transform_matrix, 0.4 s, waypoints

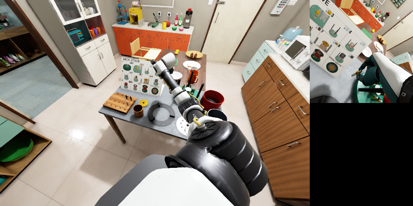R 516 -582 220, 1 0 -100, 63 -78 1, 1, tips 15 35 124, 16 58 125, 7 45 66, -10 42 59, -22 40 53. Base. Head -41 49. Camera 54 -58 713, 49 -43 -76, -66 -75 0
matrix: 0.776 0.631 0.005 0.516 0.631 -0.776 -0.004 -0.582 0.002 0.006 -1.000 0.220; gripper: 0.001; thumb: 0.015 0.035 0.124; index: 0.016 0.058 0.125; middle: 0.007 0.045 0.066; ring: -0.010 0.042 0.059; little: -0.022 0.040 0.053
base: 0.000 0.000 0.000
head: -0.723 0.850

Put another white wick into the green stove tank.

matrix: 0.960 0.280 -0.006 0.411 0.280 -0.960 -0.008 -0.708 -0.008 0.006 -1.000 0.259; gripper: 0.000; thumb: 0.016 0.039 0.123; index: 0.016 0.054 0.124; little: -0.021 0.040 0.053
